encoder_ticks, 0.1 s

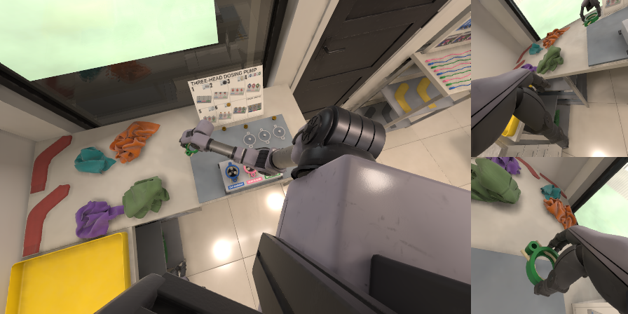R joints 7 5 83 14 -54 -15, 521 -288 902, 0 0 -100, 98 20 0, 70, tips 14 2 125, 24 87 125, 5 87 125, -11 40 59, -27 37 54. L joints -39 3 143 13 -69 -19, 249 240 1022, 0 0 -100, -94 34 0, 96, tips 15 12 123, 26 -105 124, 5 -106 125, -16 -106 122, -40 -102 103. Torso joints 647. Base. Camera 177 -49 1732, 10 -30 -95, -94 -33 0
2129,2110,2996,2211,1430,1879,70,14,2,125,24,87,125,5,87,125,-11,40,59,-27,37,54,1600,2077,3678,2200,1265,1835,96,15,12,123,26,-105,124,5,-106,125,-16,-106,122,-40,-102,103,647,0,0,2048

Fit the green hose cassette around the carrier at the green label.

2078,2152,3086,2300,1378,1799,55,16,31,123,23,71,125,5,70,122,-11,41,57,-27,38,52,1600,2074,3679,2198,1265,1833,96,15,12,123,26,-105,124,5,-106,125,-16,-106,122,-40,-102,103,647,0,0,2048
